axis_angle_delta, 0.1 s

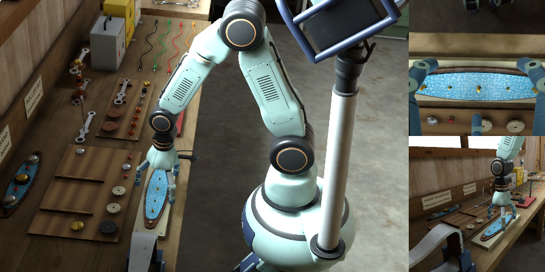R 315 -90 43, 0 -2 -100, 62 78 -1, 126, tips 0 -70 147, 62 36 147, -62 36 147. Base. Camera 379 1095 1090, -12 -80 -59, -99 9 8

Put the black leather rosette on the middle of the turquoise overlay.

position: 0.9 0.8 1.8; rotation: 0.00 0.00 -1.00 1.0; gripper: 11.3; thumb: 0.0 0.5 -0.1; index: -0.9 -0.5 -0.1; middle: 0.9 -0.5 -0.1
base: 0.0 0.0 0.0
